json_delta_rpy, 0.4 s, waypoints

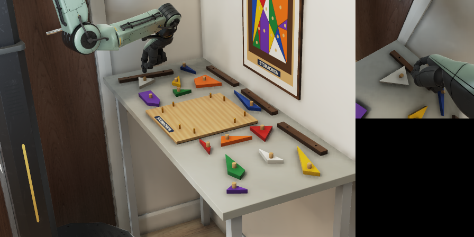R 466 168 31, 0 -9 -100, 2 100 -9, 0, tips 42 93 113, 37 132 145, 7 48 77, -13 45 71. Base. Camera -394 -1739 834, 40 81 -43, 88 -47 -6

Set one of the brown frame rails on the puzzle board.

{"arm": {"position": {"x": 0.1, "y": 0.9, "z": 26.8}, "rotation": {"roll": -0.3, "pitch": 0.1, "yaw": -0.5}, "thumb": {"thumb_x": -0.3, "thumb_y": 0.7, "thumb_z": 0.2}, "index": {"index_x": 0.1, "index_y": 0.1, "index_z": -0.5}, "middle": {"middle_x": 0.0, "middle_y": 0.0, "middle_z": -0.1}, "ring": {"ring_x": 0.1, "ring_y": -0.1, "ring_z": 0.2}}}
